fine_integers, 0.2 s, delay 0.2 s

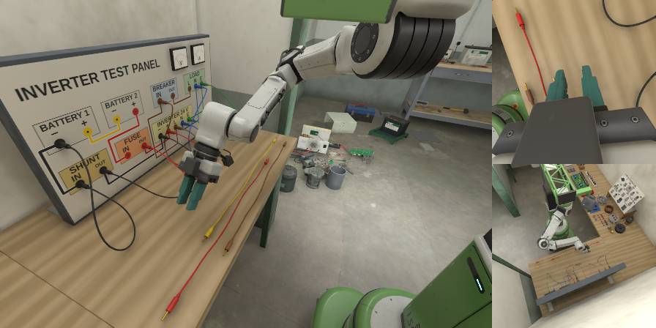R 674 155 106, 11 57 -82, 98 -19 0, 24. Base. Camera 388 475 518, 31 -76 -57, -91 -41 5
67351,15526,10647,-20636,-17015,-6579,2445,0,0,0

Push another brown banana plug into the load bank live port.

58304,15262,6581,-18852,-18554,-5946,2445,24,7,1
